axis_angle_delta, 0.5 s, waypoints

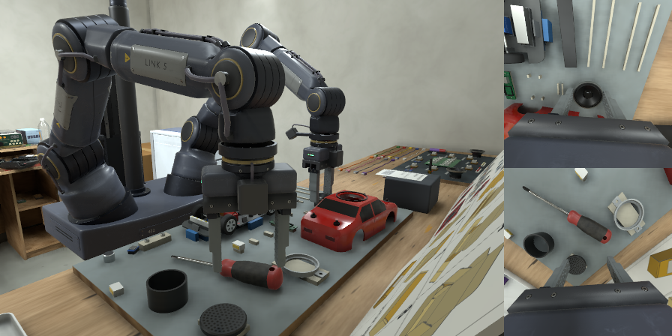R 627 -209 87, 0 0 -100, 66 76 0, 71. L 509 197 48, 0 0 -100, 1 100 0, 55. Base. Camera 882 -495 298, -64 74 -23, 76 65 -1

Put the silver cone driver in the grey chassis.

left position: 0.0 -0.2 3.4; gripper: 4.5
base: 0.0 0.0 0.0
